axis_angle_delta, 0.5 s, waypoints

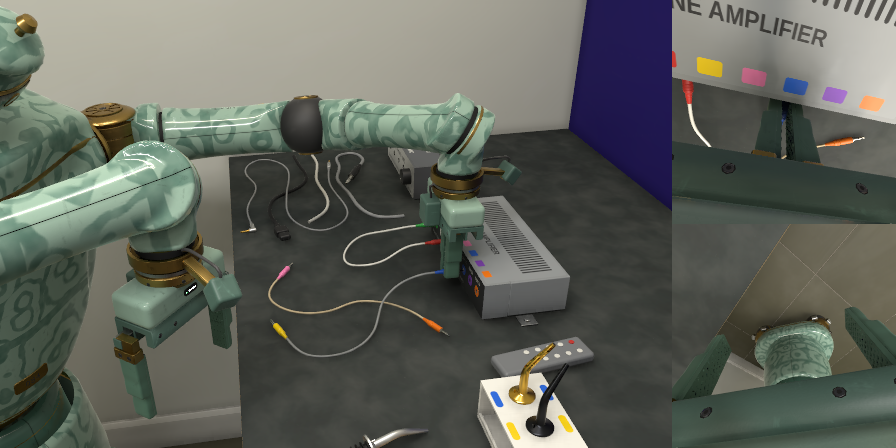R 554 -59 102, 0 0 -100, 0 -100 0, 110. L 693 342 40, -1 -1 -100, 62 -78 0, 6. Camera 975 -460 574, -44 76 -48, 87 49 -3

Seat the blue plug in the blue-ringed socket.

right position: 0.1 0.0 0.0
left position: 0.8 0.7 0.0; rotation: 0.57 -0.73 0.38 0.9; gripper: 0.0
